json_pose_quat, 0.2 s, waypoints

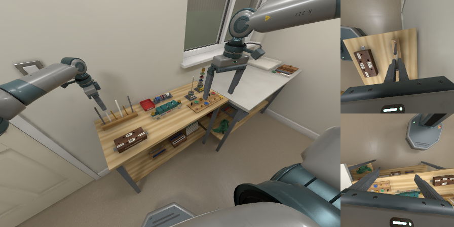R 478 -385 324, 0 0 -100, 0 100 0, 128. L 761 187 167, 3 -9 -100, 96 28 0, 9. Camera 134 -28 628, 67 -23 -70, -33 -94 0
{"right": {"position": [0.478, -0.385, 0.324], "rotation": [0.001, -0.001, -1.000, -0.001], "gripper": 0.128}, "left": {"position": [0.761, 0.187, 0.167], "rotation": [0.036, 0.600, 0.799, -0.027], "gripper": 0.009}}

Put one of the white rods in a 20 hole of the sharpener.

{"right": {"position": [0.478, -0.384, 0.324], "rotation": [0.001, -0.002, -1.000, -0.001]}, "left": {"position": [0.645, 0.173, 0.213], "rotation": [0.108, 0.594, 0.793, -0.081], "gripper": 0.000}}
